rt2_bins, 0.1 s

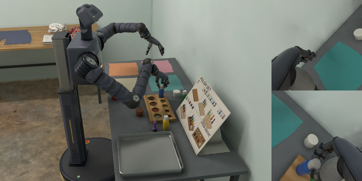R 527 44 109, 0 0 -100, 97 26 0, 18, tips 15 31 124, 24 64 125, 6 62 125, -10 43 56, -22 42 51. L 489 310 242, 0 0 -100, -100 8 0, 96, tips 15 12 123, 21 -106 124, 4 -106 125, -13 -107 122, -28 -104 102. Base. Camera 370 -1658 1070, -1 86 -50, 100 1 -1

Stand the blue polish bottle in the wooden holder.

0 128 128 126 128 128 128 247 128 128 128 128 128 128 128 128 128 128 128 128 128 128 128 128 128 128 128 128 128 0 128 128 128 128 128 128 128 128 128 128 128 128 128 128 128 128 128 128
